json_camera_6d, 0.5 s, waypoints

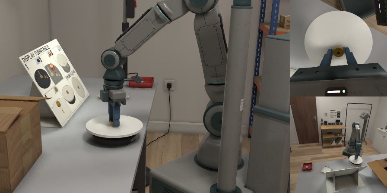R -109 84 1432, -2 95 30, 40 28 -87, 38. Base. Camera 580, 2 -95 -30
{"arm": {"position": [-0.109, 0.084, 1.432], "rotation": [0.918, -0.105, 0.382, 0.396, 0.283, -0.874], "gripper": 0.038}, "base": [0.000, 0.000, 0.000]}

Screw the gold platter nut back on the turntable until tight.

{"arm": {"position": [-0.108, 0.085, 1.432], "rotation": [0.023, -0.302, 0.953, 1.000, 0.025, -0.017], "gripper": 0.038}, "base": [0.000, 0.000, 0.000]}
